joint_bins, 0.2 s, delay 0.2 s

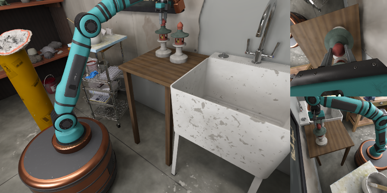R joints 9 26 53 3 102 77, 880 -114 1081, 0 5 -100, 100 8 0, 37. Camera -43 -983 1326, 52 64 -57, 74 -67 -7

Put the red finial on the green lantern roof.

128 128 128 128 128 128 65
